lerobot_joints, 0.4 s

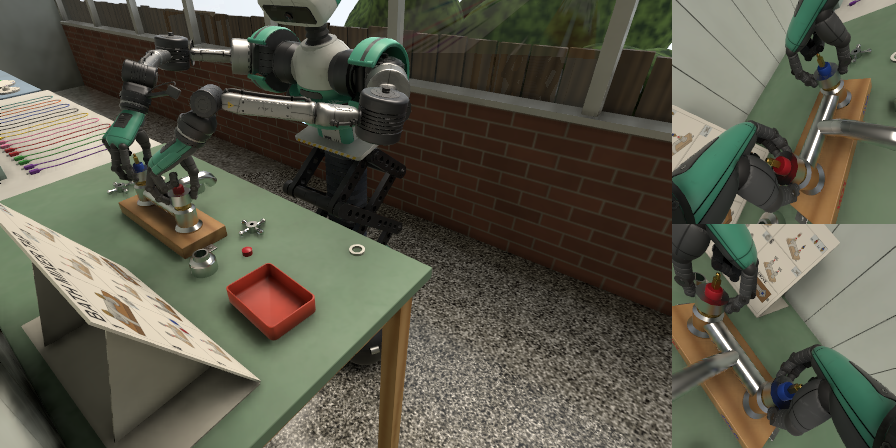R joints 113 39 -94 93 77 -63 37, 617 -91 963, -1 -2 -100, 93 36 -2, 38, tips 15 19 125, 24 72 126, 6 72 126, -10 40 60, -21 39 55. L joints 102 40 -81 88 84 -63 11, 618 89 963, -1 0 -100, -78 62 1, 38, tips 14 -19 124, 24 -72 125, 6 -72 126, -9 -40 60, -21 -39 54. Torso joints 186. Base. Camera 943 839 1380, -61 -56 -56, -66 75 -4
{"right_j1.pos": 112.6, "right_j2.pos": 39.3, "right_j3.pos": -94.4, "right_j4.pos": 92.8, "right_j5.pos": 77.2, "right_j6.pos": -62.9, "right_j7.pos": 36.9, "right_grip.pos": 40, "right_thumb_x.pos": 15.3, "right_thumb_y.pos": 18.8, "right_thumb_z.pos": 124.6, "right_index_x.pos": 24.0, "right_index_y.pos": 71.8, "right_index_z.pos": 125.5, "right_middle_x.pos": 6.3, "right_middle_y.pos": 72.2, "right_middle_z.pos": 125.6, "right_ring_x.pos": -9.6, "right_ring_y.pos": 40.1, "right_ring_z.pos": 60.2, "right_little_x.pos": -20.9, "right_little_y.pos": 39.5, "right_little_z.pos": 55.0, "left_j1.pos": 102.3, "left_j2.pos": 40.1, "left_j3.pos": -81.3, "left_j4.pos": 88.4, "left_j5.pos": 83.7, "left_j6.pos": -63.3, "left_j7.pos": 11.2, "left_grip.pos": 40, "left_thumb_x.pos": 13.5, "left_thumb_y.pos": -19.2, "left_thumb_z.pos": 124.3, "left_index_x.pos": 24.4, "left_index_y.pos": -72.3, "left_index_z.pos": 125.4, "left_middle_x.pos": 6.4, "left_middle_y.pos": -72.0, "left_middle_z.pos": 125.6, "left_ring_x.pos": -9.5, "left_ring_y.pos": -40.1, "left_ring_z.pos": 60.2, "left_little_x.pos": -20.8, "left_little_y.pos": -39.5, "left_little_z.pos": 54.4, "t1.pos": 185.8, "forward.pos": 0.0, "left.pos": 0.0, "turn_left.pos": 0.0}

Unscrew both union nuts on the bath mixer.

{"right_j1.pos": 104.4, "right_j2.pos": 36.0, "right_j3.pos": -84.0, "right_j4.pos": 74.3, "right_j5.pos": 109.0, "right_j6.pos": -67.1, "right_j7.pos": -32.3, "right_grip.pos": 24, "right_thumb_x.pos": 16.1, "right_thumb_y.pos": 38.4, "right_thumb_z.pos": 120.6, "right_index_x.pos": 22.8, "right_index_y.pos": 61.9, "right_index_z.pos": 123.7, "right_middle_x.pos": 6.2, "right_middle_y.pos": 61.6, "right_middle_z.pos": 122.7, "right_ring_x.pos": -9.7, "right_ring_y.pos": 41.2, "right_ring_z.pos": 57.6, "right_little_x.pos": -21.0, "right_little_y.pos": 40.0, "right_little_z.pos": 52.9, "left_j1.pos": 108.6, "left_j2.pos": 33.5, "left_j3.pos": -89.0, "left_j4.pos": 93.5, "left_j5.pos": 61.8, "left_j6.pos": -81.3, "left_j7.pos": 70.2, "left_grip.pos": 24, "left_thumb_x.pos": 17.1, "left_thumb_y.pos": -38.0, "left_thumb_z.pos": 120.3, "left_index_x.pos": 23.1, "left_index_y.pos": -62.5, "left_index_z.pos": 123.5, "left_middle_x.pos": 6.1, "left_middle_y.pos": -61.4, "left_middle_z.pos": 122.6, "left_ring_x.pos": -9.5, "left_ring_y.pos": -40.6, "left_ring_z.pos": 57.5, "left_little_x.pos": -20.9, "left_little_y.pos": -40.5, "left_little_z.pos": 52.0, "t1.pos": 185.5, "forward.pos": -0.1, "left.pos": 0.0, "turn_left.pos": 0.0}
